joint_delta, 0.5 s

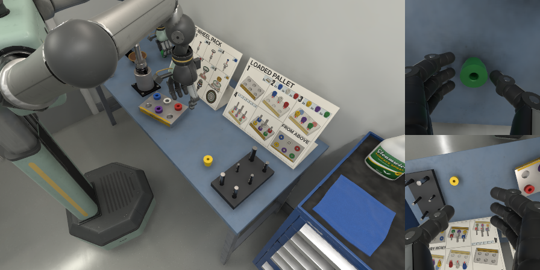R joints 142 49 -131 114 -80 30 47, 473 -307 1129, 0 -1 -100, -15 99 -1, 50, tips 0 -35 145, 23 33 146, 0 33 147, -23 33 146. L joints 89 34 -124 46 -63 22 31, 644 440 838, 0 0 -100, -24 97 0, 48, tips 0 34 145, 23 -32 146, 0 -32 146, -23 -33 146. Torso joints 762. Base. Camera 261 -848 1667, 28 55 -78, 89 -45 0

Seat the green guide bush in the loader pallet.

R500500500500500500500499t500500500i500500500m500500500r500500500 L500501500501500499501488t500493500i500507500m500506500r500506500 B500500500
